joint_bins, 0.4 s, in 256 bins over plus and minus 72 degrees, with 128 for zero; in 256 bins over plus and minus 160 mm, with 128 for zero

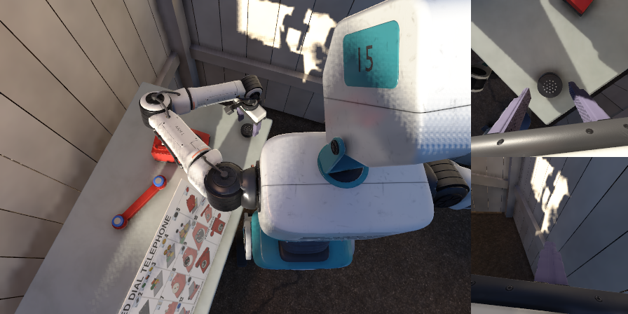R joints -20 68 7 88 129 -36 -90, 509 -454 115, 75 45 -49, 61 -75 25, 0. L joints 77 42 -98 110 -105 78 19, 404 166 54, 0 0 -100, 78 63 0, 78. Torso joints 393. Base. Camera -117 214 1058, 36 0 -93, -2 -100 -1

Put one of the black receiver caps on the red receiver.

128 128 128 128 128 128 128 0 123 126 125 124 122 123 128 155 128 128 128 128
